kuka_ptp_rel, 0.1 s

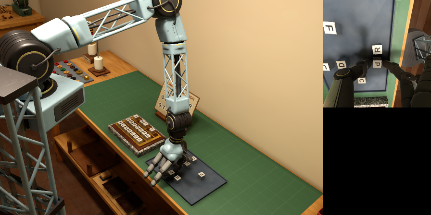R joints 27 73 -19 110 90 18 84, 423 -360 36, -4 2 -100, -89 45 4, 29, tips 0 -27 176, 30 125 157, 0 25 178, -30 120 161. Torso joints 855. Camera -579 -743 1094, 76 34 -56, 44 -90 5

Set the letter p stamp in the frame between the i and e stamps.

PTP_REL {A1 0.11, A2 -0.02, A3 0.06, A4 0.10, A5 0.27, A6 -0.05, A7 -0.38}
GRIP(19.6)
SET_thumb({thumb_x 0.0, thumb_y 3.0, thumb_z 0.0})
SET_middle({middle_x 0.0, middle_y -3.0, middle_z 0.0})
